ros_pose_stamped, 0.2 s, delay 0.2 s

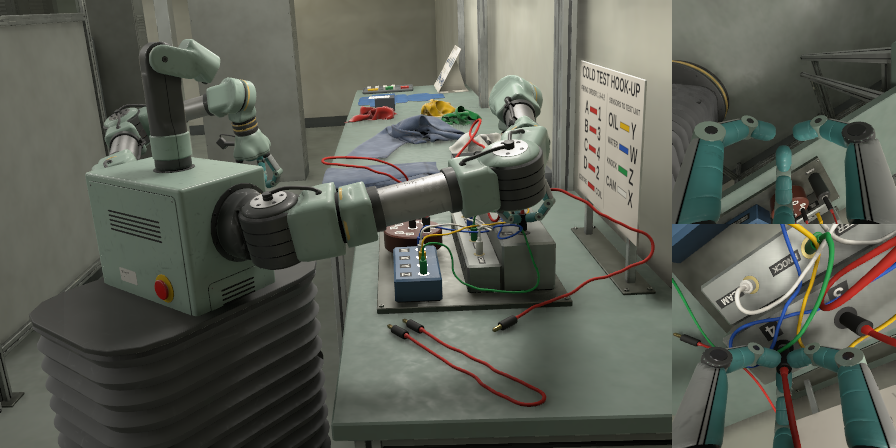R 554 -359 134, 7 -2 -100, 93 -35 7, 10, tips 0 -13 132, 11 7 132, -13 7 132. L 473 292 151, 25 4 -97, 74 64 22, 22, tips 0 19 133, 17 -9 133, -16 -10 133. Base. Camera -647 -985 561, 70 65 -29, 66 -75 -8
right_pose: {position: {x: 0.5542, y: -0.3590, z: 0.1342}, orientation: {x: 0.822, y: 0.568, z: 0.023, w: 0.028}}
right_gripper: {position: 0.0104}
right_thumb: {thumb_x: 0.0000, thumb_y: -0.0127, thumb_z: 0.1319}
right_index: {index_x: 0.0105, index_y: 0.0065, index_z: 0.1318}
right_middle: {middle_x: -0.0126, middle_y: 0.0072, middle_z: 0.1321}
left_pose: {position: {x: 0.4728, y: 0.2919, z: 0.1510}, orientation: {x: 0.421, y: 0.898, z: 0.074, w: 0.107}}
left_gripper: {position: 0.0224}
left_thumb: {thumb_x: 0.0000, thumb_y: 0.0194, thumb_z: 0.1328}
left_index: {index_x: 0.0166, index_y: -0.0093, index_z: 0.1328}
left_middle: {middle_x: -0.0164, middle_y: -0.0099, middle_z: 0.1326}
base: {forward: 0.0000, left: 0.0000, turn_left: 0.000}

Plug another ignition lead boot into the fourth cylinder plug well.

right_pose: {position: {x: 0.5525, y: -0.3581, z: 0.1196}, orientation: {x: 0.822, y: 0.568, z: 0.022, w: 0.027}}
right_gripper: {position: 0.0000}
right_thumb: {thumb_x: 0.0000, thumb_y: 0.0057, thumb_z: 0.1177}
right_index: {index_x: -0.0126, index_y: -0.0071, index_z: 0.1096}
right_middle: {middle_x: 0.0122, middle_y: -0.0065, middle_z: 0.1090}
left_pose: {position: {x: 0.4725, y: 0.2923, z: 0.1510}, orientation: {x: 0.421, y: 0.898, z: 0.073, w: 0.108}}
left_gripper: {position: 0.0229}
left_index: {index_x: 0.0168, index_y: -0.0093, index_z: 0.1328}
left_middle: {middle_x: -0.0170, middle_y: -0.0099, middle_z: 0.1327}
base: {forward: 0.0000, left: 0.0001, turn_left: 0.000}
